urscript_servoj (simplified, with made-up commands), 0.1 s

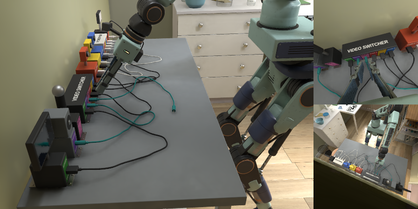R joints -44 49 -25 94 12 9 19, 670 249 886, 58 3 -82, 4 -100 -1, 17. Torso joints 360. Base. Camera 516 1093 1313, -2 -86 -51, -100 3 -2
servoj([-0.7743, 0.8562, -0.4354, 1.6333, 0.2155, 0.1519, 0.3334])
rq_move(223)
set_torso([0.360])
set_base([0.000, 0.000, 0.0000])

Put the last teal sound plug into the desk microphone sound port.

servoj([-0.6713, 0.7468, -0.2960, 1.7491, 0.1457, 0.0844, 0.2050])
